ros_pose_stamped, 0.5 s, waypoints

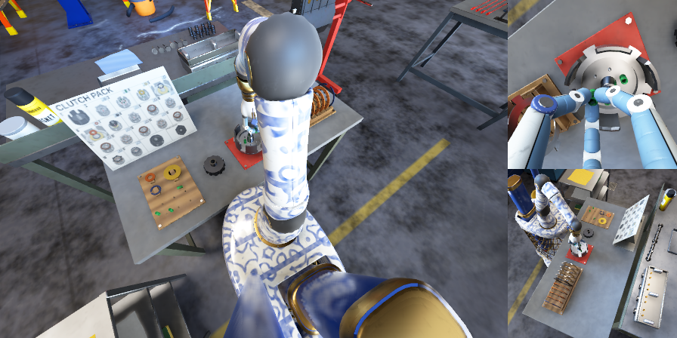R 420 -102 146, -11 -7 -99, 78 61 -13, 6, tips 0 -10 146, 10 6 146, -10 6 146. Base. Camera -3 122 689, 42 -21 -88, -45 -89 0
pose: {position: {x: 0.4202, y: -0.1022, z: 0.1460}, orientation: {x: -0.438, y: -0.896, z: 0.056, w: 0.037}}
gripper: {position: 0.0063}
thumb: {thumb_x: 0.0000, thumb_y: -0.0101, thumb_z: 0.1462}
index: {index_x: 0.0099, index_y: 0.0057, index_z: 0.1459}
middle: {middle_x: -0.0105, middle_y: 0.0057, middle_z: 0.1460}
base: {forward: 0.0000, left: 0.0000, turn_left: 0.000}

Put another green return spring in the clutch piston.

pose: {position: {x: 0.4211, y: -0.1042, z: 0.1214}, orientation: {x: -0.438, y: -0.896, z: 0.057, w: 0.033}}
gripper: {position: 0.0000}
thumb: {thumb_x: 0.0000, thumb_y: -0.0029, thumb_z: 0.1424}
index: {index_x: 0.0000, index_y: 0.0003, index_z: 0.1401}
middle: {middle_x: -0.0008, middle_y: -0.0003, middle_z: 0.1405}
base: {forward: -0.0001, left: 0.0000, turn_left: 0.000}
